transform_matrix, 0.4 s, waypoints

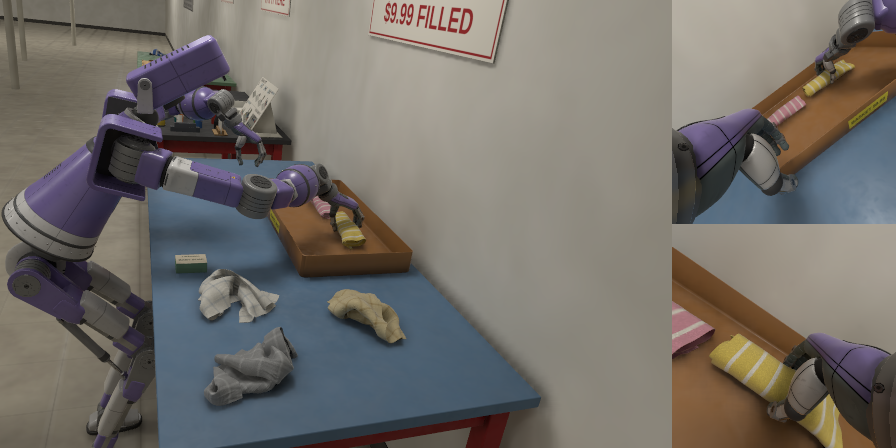R 733 -37 36, 15 3 -99, 99 0 15, 49, tips 16 15 124, 21 80 125, 4 78 125, -13 76 122. L 456 245 163, -1 -7 -100, -99 13 0, 39, tips 15 -20 124, 21 -74 125, 4 -74 125, -13 -74 122. Base. Camera 105 -1541 694, 34 86 -37, 94 -32 12
right matrix: -0.005 0.989 0.151 0.733 1.000 0.001 0.029 -0.037 0.028 0.151 -0.988 0.036; gripper: 0.049; thumb: 0.016 0.015 0.124; index: 0.021 0.080 0.125; middle: 0.004 0.078 0.125; ring: -0.013 0.076 0.122
left matrix: -0.132 -0.991 -0.012 0.456 -0.989 0.132 -0.067 0.245 0.068 0.003 -0.998 0.163; gripper: 0.039; thumb: 0.015 -0.020 0.124; index: 0.021 -0.074 0.125; middle: 0.004 -0.074 0.125; ring: -0.013 -0.074 0.122
base: 0.000 0.000 0.000

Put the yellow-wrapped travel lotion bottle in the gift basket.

right matrix: -0.004 0.990 0.138 0.732 1.000 0.000 0.029 -0.036 0.029 0.138 -0.990 0.035; gripper: 0.034; thumb: 0.016 0.034 0.121; index: 0.021 0.069 0.124; middle: 0.005 0.072 0.124; ring: -0.013 0.074 0.121
left index: 0.021 -0.073 0.125; ring: -0.013 -0.073 0.122
